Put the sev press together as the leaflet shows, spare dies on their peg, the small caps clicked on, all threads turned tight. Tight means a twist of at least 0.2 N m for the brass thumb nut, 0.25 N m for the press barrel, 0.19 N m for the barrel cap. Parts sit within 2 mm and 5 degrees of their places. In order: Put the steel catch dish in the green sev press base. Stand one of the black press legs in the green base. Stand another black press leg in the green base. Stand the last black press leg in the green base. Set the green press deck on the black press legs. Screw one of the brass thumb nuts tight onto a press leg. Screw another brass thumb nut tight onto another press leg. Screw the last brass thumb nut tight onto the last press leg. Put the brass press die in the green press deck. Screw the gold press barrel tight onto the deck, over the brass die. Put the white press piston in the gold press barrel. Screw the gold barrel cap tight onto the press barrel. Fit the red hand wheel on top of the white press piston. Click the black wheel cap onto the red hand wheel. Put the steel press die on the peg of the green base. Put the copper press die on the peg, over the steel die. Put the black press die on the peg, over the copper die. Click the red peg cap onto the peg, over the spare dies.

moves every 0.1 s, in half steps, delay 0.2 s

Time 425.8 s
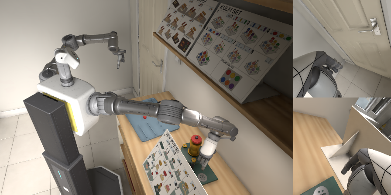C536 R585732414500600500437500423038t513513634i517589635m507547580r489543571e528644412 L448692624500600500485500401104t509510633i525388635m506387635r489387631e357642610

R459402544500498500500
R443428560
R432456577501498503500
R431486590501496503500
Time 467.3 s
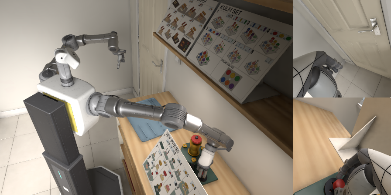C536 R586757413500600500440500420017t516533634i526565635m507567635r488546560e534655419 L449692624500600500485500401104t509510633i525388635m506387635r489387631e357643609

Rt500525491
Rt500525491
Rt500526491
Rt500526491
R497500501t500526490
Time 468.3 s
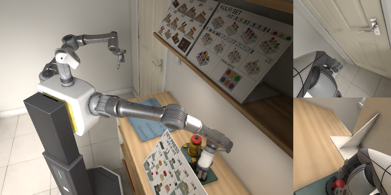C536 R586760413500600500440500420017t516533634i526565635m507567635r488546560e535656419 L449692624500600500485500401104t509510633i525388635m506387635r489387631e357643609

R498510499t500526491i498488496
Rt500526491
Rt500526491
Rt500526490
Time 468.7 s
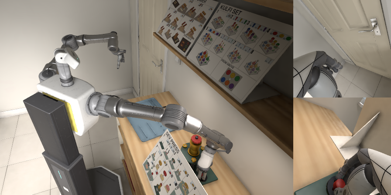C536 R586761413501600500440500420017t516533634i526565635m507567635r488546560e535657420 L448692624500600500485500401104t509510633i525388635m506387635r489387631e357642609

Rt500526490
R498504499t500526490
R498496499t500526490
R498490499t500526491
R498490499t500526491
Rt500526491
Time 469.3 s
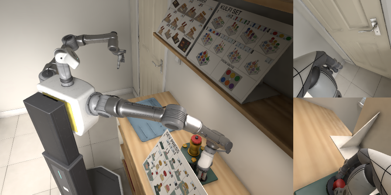C536 R586760413500600500440500420017t516533633i526565635m507567635r488546560e535657420 L448692624500600500485500401104t509510633i525388635m506387635r489387631e357643609

Rt500526491
Rt500526491
R496496500t500526490
Rt500526490
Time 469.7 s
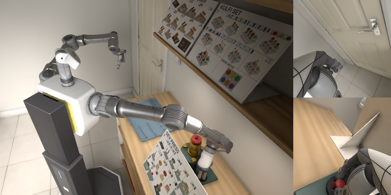C536 R586760413500600500440500420017t516533634i526565635m507567635r488546560e535657419 L449692624500600500485500401104t509510633i525388635m506387635r489387631e357643609

Rt500526490
Rt500526490
Rt500526490
Rt499526490
Rt499526490
Rt499526490
Rt499521493i498490497m500490496
Rt500508498i499496499m500496499
Rt500499500i500501500m499500500
Rm500501500
Ri500501500
Rt500500499i500501500m500501500
Rt500498500i500502500m500502500
R498498499t499494500i500508500m500507500r500499503
Rt499493500i499509499m500507499r501498506
Rt499496500i499507500m500505500r501498508
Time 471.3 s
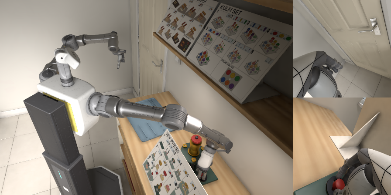C536 R585760413500600500440500420023t515530634i526568636m507569636r488546560e535656419 L449692624500600500485500401104t509510633i525388635m506387635r489387631e357643610

Rt500499500m500502500r501498507
Rr500499505
R496494500
R496474498
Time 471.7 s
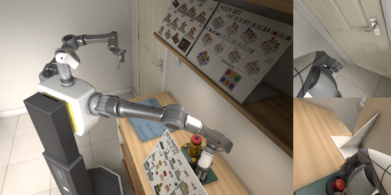C536 R586760413500600500440500420036t514524634i526577635m507576635r489544568e535657419 L449692624500600500485500401104t509510633i525388635m506387635r489387631e357643610

R499448497r500500501
R501420489
R505402478
R509396462
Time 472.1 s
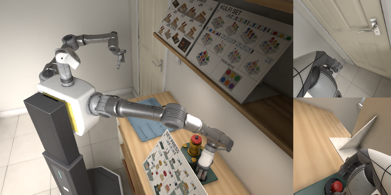C536 R586755413500600500440500420036t514524634i525577636m507576635r489543571e534654418 L449692624500600500485500401104t509510633i525388635m506387635r489387631e357643610

R515400451
R514416453
R511436463
R504464480
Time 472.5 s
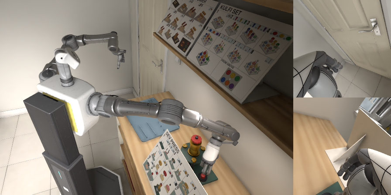C536 R588735406501600500440501420036t514524634i525577636m507576635r489543571e529644414 L448692624500600500485500401104t509510633i525388635m506387635r489387631e357643609

R500484491
hold
hold
hold
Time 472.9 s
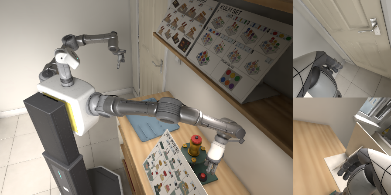C536 R590727401500600500440500420036t514524634i525577636m507576635r489543571e527641413 L449692624500600500485500401104t509510633i525388635m506387635r489387631e357643610

hold
hold
hold
hold
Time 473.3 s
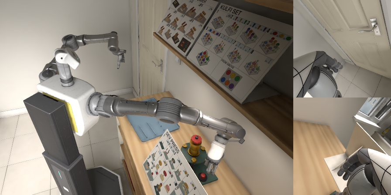C536 R590727401500600500440500420036t514524634i525577636m507576635r489543571e527641413 L449692624500600500485500401104t509510633i525388635m506387635r489387631e357643610

hold
hold
hold
hold
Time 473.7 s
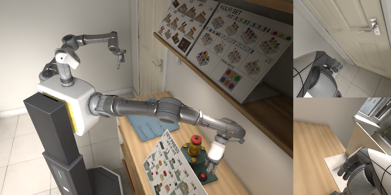C536 R590727401500600500440500420036t514524634i525577636m507576635r489543571e527641413 L449692624500600500485500401104t509510633i525388635m506387635r489387631e357643610

done
